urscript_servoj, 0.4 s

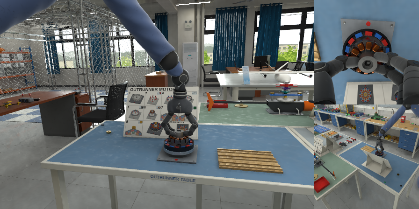R joints 12 126 -95 88 -8 37 29, 40 -1060 81, 4 1 -100, 59 81 3, 29, tips 0 -27 159, 15 25 160, -15 25 161. Torso joints 656. Base. Camera -763 -633 441, 90 -36 -23, -38 -92 -4
servoj([0.2157, 2.1949, -1.6570, 1.5419, -0.1347, 0.6456, 0.4986])
rq_move(207)
set_thumb([0.000, -0.027, 0.159])
set_index([0.015, 0.025, 0.160])
set_middle([-0.015, 0.025, 0.161])
set_torso([0.656])
set_base([0.000, 0.000, 0.0000])

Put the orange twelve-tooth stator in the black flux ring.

servoj([0.2221, 2.1756, -1.6632, 1.5395, -0.1329, 0.6261, 0.4992])
rq_move(231)
set_thumb([0.000, -0.015, 0.153])
set_index([0.015, 0.014, 0.154])
set_middle([-0.015, 0.014, 0.156])
set_base([0.000, 0.000, 0.0001])
